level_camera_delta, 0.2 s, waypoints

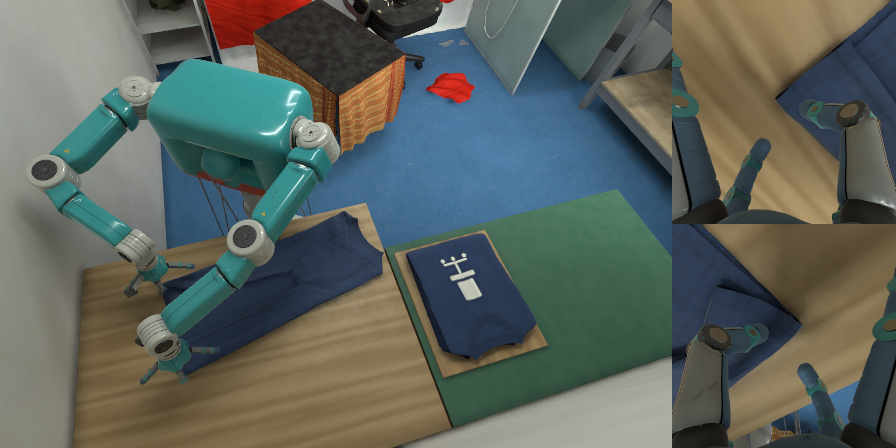R -527 1076 429, -8 100 -3, -46 -1 89, 41, tips 0 -27 123, 96 0 109, 0 27 123, -96 0 108. L -412 1074 181, -5 99 -15, -44 12 89, 40, tips 0 27 123, 97 0 108, 0 -27 123, -96 0 109. Base. Camera 1132, 0 86 50, 100 0 0

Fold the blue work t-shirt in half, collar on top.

R504477515501500499501t500500500i500500500m500500500r500500500 L506479514500500500500t500500500i500500500m500499500r500500500 B500500500
